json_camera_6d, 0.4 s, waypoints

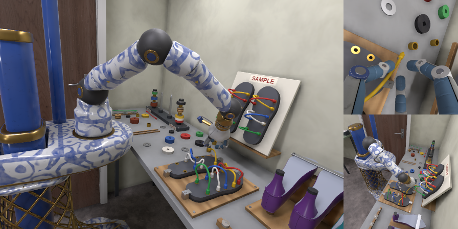R 186 133 857, -7 61 79, 89 -32 32, 24, tips 0 -20 146, 18 10 146, -17 10 146. Base. Camera 451, 9 -95 -29
{"arm": {"position": [0.186, 0.133, 0.857], "rotation": [-0.447, -0.724, 0.525, 0.892, -0.316, 0.324], "gripper": 0.024, "thumb": [0.000, -0.020, 0.146], "index": [0.018, 0.010, 0.146], "middle": [-0.017, 0.010, 0.146]}, "base": [0.000, 0.000, 0.000]}

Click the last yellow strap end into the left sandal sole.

{"arm": {"position": [0.181, 0.159, 0.890], "rotation": [-0.446, -0.731, 0.517, 0.893, -0.326, 0.310], "gripper": 0.024, "thumb": [0.000, -0.020, 0.146], "index": [0.018, 0.010, 0.146], "middle": [-0.017, 0.010, 0.146]}, "base": [0.000, 0.000, 0.000]}
